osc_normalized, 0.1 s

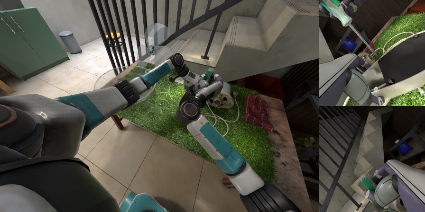R 630 80 273, 89 46 3, 45 -87 18, 7, tips 16 34 121, 21 58 122, 4 54 120, -12 55 118, -27 56 107. L 697 130 94, 20 -15 -97, -14 97 -18, 70, tips 15 -7 122, 21 -96 121, 3 -89 123, -13 -87 119, -28 -88 105. Camera 174 42 544, 53 35 -77, 55 -84 0

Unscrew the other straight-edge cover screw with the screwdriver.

[0.002, 0.006, -0.001, -0.042, -0.001, 0.205, 1.00, 0.000, 0.000, 0.000, 0.000, 0.000, 0.000, 0.000, 0.000, 0.000, 0.000, 0.000, 0.000, 0.000, 0.000, 0.000, 0.000, 0.000, 0.000, 0.000, 0.000, 0.000, -0.20, 0.000, 0.000, 0.000, 0.000, 0.000, 0.000, 0.000, 0.000, 0.000, 0.000, 0.000, 0.000, 0.000, 0.000, 0.000]
